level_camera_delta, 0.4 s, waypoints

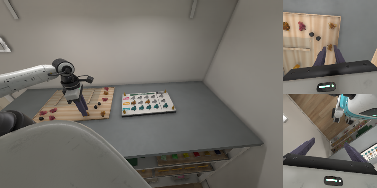R 321 102 -81, 0 100 0, -73 0 68, 128. L -313 444 398, 0 100 0, 29 0 -96, 33. Base. Head 43 39. Camera 485, 0 63 78, 100 0 0

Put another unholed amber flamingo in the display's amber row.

L501515501500504501500 B500500500
